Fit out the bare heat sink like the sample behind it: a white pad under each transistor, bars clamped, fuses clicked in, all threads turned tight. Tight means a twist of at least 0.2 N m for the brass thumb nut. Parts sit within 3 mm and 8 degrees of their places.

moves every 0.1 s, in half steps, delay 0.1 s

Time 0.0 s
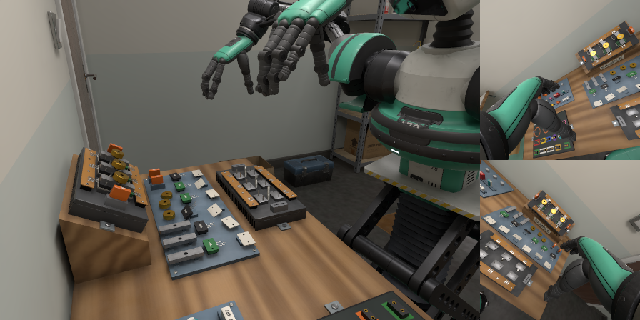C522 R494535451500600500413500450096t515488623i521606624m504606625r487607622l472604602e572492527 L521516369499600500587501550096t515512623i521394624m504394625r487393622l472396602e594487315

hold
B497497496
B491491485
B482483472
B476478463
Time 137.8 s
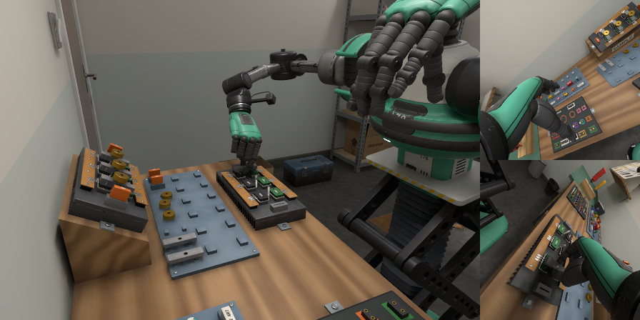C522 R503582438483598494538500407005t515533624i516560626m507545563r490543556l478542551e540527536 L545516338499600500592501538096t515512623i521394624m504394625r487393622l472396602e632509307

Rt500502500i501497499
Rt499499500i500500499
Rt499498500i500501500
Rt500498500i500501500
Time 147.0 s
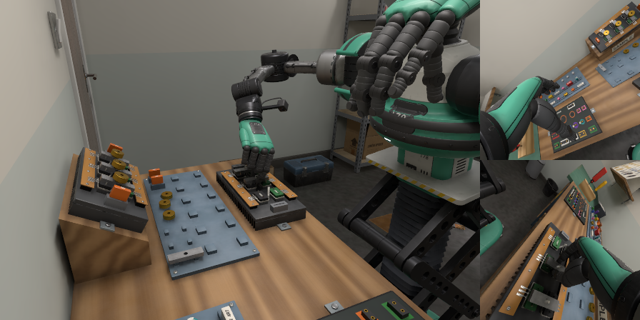C522 R509583423483598494537500407005t515532624i516560626m507545563r490542556l478542551e531528527 L545516338499600500592501538096t515512623i521394624m504394625r487393622l472396602e632509307

Rt500498500m500499500r500499500
Rt500498500i500502500
Rt500498500i500502500
Rt500495500i500506500m500500502r500500501l500499501
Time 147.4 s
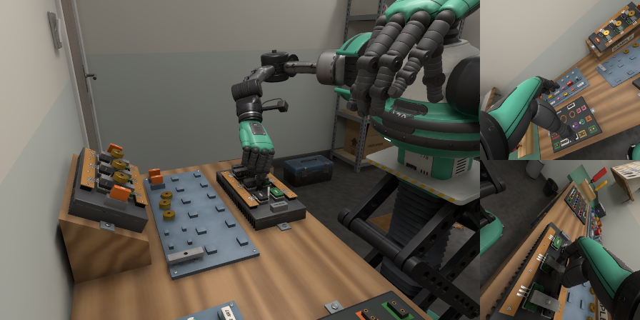C522 R509583423483598494537500407008t515530624i516561626m507544563r490541556l478542551e531528527 L545516338499600500592501538096t515512623i521394624m504394625r487393622l472396602e632509307

Rt500496500i499506500m500500504r500499504l500500503
Rm499500508l500499504
Rm499499507r500499507l501498506
Rm500500505
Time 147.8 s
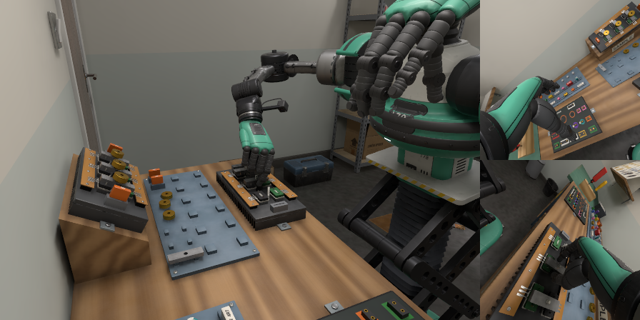C522 R509583423483598494537500407015t515526624i515567626m507544567r490541559l478542554e531528527 L545516338499600500592501538096t515512623i521394624m504394625r487393622l472396602e632509307

Rm500500503r500500504l500500502
Rm500500502r500500502l500500502
Rm500500502r500500502
Rm500501502
R500496500l501499501
R500478500
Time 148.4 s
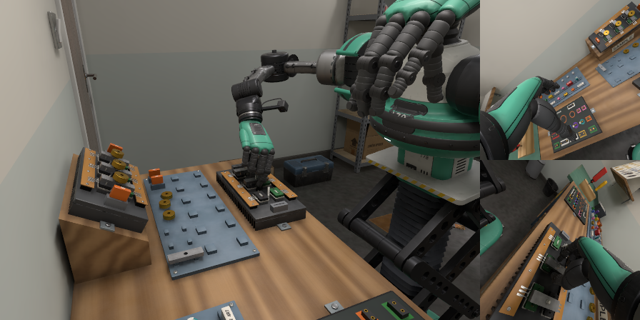C522 R509583423483598494537500407015t515525624i515568626m506543573r490540566l478540559e531528527 L545516338499600500592501538096t515512623i521394624m504394625r487393622l472396602e632509307

R495460490
R476460457
R456472419e447488424
R443486394e439490396
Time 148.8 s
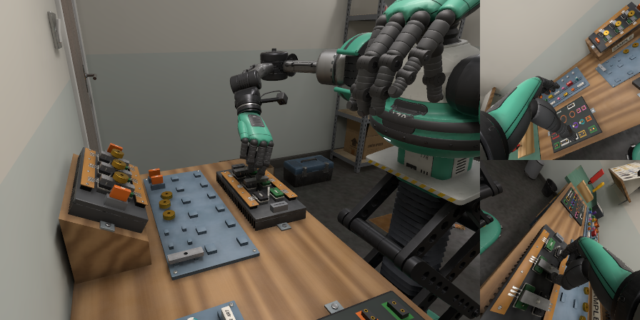C522 R508577420483598493537500407016t515525624i515568626m506544574r490540566l479539560e529526524 L545516338499600500592501538096t515512623i521394624m504394625r487393622l472396602e632509308

R436496383e445496383
R436498381e455502376
R437498382499498502500e468504374
R437498382e480506368
